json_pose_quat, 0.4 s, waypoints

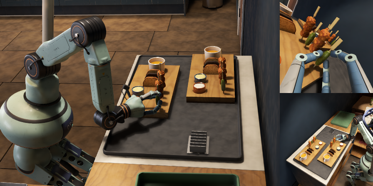R 461 -47 893, 72 69 -1, 68 -72 13, 23, tips 0 -20 147, 16 11 146, -17 9 146. Base. Camera 717 -1623 1837, -18 85 -50, 98 16 -7
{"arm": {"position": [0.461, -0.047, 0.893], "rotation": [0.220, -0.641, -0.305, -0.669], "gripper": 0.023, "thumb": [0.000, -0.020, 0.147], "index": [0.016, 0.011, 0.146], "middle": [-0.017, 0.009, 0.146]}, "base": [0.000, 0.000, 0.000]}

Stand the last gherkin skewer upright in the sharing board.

{"arm": {"position": [0.461, -0.047, 0.892], "rotation": [0.219, -0.639, -0.304, -0.672], "gripper": 0.030, "thumb": [0.000, -0.024, 0.147], "index": [0.020, 0.013, 0.147], "middle": [-0.021, 0.011, 0.147]}}
